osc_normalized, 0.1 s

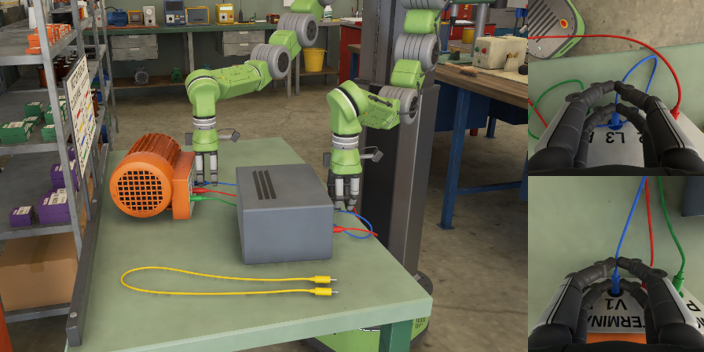R 641 -68 53, 0 0 -100, 62 79 0, 0, tips 18 -6 147, 18 8 147, -18 10 146, -18 -12 146. L 505 286 54, 0 0 -100, 58 81 0, 0, tips 18 3 148, 18 -8 148, -18 -6 145, -18 7 145. Base. Camera 1351 952 558, -62 -69 -37, -74 67 -1

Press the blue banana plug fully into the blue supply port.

[0.000, 0.000, 0.000, 0.000, 0.000, 0.000, 1.00, 0.000, 0.000, 0.000, 0.000, 0.000, 0.000, 0.000, 0.000, 0.000, 0.000, 0.000, 0.000, -0.002, 0.000, -0.001, 0.000, 0.000, 0.000, 1.00, 0.000, 0.000, 0.000, 0.000, 0.000, 0.000, 0.000, 0.000, 0.000, 0.000, 0.000, 0.000, -0.001, 0.000, 0.001]
